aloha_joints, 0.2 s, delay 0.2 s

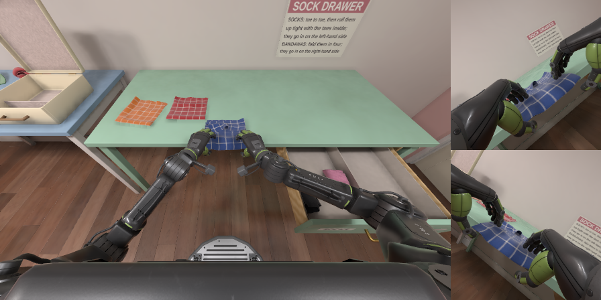R joints 37 42 -67 115 -15 -46 78, 513 -67 190, 51 29 -81, 79 21 57, 53, tips 15 13 124, 21 80 125, 4 81 125, -13 81 122, -27 83 110. L joints 12 22 -32 114 -1 -42 34, 519 61 194, 52 -28 -81, -78 21 -58, 52, tips 15 -13 124, 21 -80 125, 4 -80 125, -12 -81 122, -28 -83 109. Torso joints 371. Base. Head 0 52. Camera 97 0 694, 62 0 -79, 0 -100 0
[0.212, 0.377, -0.567, 1.988, -0.024, -0.733, 0.585, 0.54, 0.015, -0.013, 0.124, 0.021, -0.080, 0.125, 0.004, -0.080, 0.125, -0.012, -0.081, 0.122, -0.028, -0.083, 0.109, 0.645, 0.727, -1.174, 2.002, -0.258, -0.807, 1.364, 0.55, 0.015, 0.013, 0.124, 0.021, 0.080, 0.125, 0.004, 0.081, 0.125, -0.013, 0.081, 0.122, -0.027, 0.083, 0.110, 0.371, 0.000, 0.000, 0.000, 0.000, 0.907]

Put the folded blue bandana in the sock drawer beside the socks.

[0.060, 0.251, -0.475, 1.896, -0.303, -0.400, 0.613, 0.47, 0.015, -0.018, 0.124, 0.021, -0.077, 0.125, 0.004, -0.078, 0.125, -0.012, -0.079, 0.122, -0.028, -0.081, 0.109, 0.443, 0.649, -1.066, 1.914, -0.734, -0.702, 1.551, 0.48, 0.015, 0.017, 0.124, 0.021, 0.077, 0.125, 0.004, 0.077, 0.125, -0.013, 0.078, 0.122, -0.027, 0.081, 0.110, 0.371, 0.000, 0.000, 0.000, 0.000, 0.907]
